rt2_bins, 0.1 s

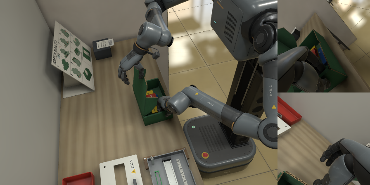R 530 35 1071, -5 0 -100, 100 6 -5, 44, tips 17 17 124, 26 77 125, 6 77 124, -15 77 121. L 408 104 856, 18 1 -98, -10 100 -1, 3, tips 16 -34 123, 24 -53 124, 6 -55 124, -13 -55 120. Base. Camera 553 726 1776, -3 -65 -76, -98 19 -12

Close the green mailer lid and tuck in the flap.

0 119 128 125 128 131 128 137 128 128 128 128 128 128 128 128 128 128 128 128 128 128 128 128 128 128 255 128 128 128 128 128 128 128 128 128 128 128 128 128 128 128
